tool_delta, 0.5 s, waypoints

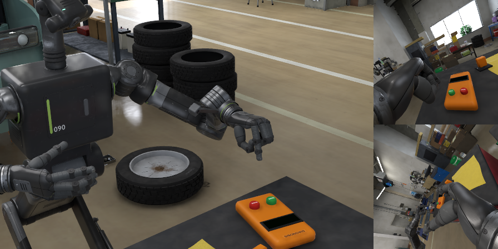R -257 491 999, 78 -17 61, 63 20 -75, 96, tips 15 -12 123, 21 106 124, 4 106 125, -13 107 122, -28 104 102. L 161 582 1165, 25 76 -60, -57 62 54, 0, tips 21 -44 80, 17 -47 124, 6 -44 74, -10 -40 66, -22 -38 59. Camera 719, -1 39 92, 100 4 0

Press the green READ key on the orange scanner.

R500500500500500500500 L509497552497481514500t500499500i500500501m500500500r500500500l500500500
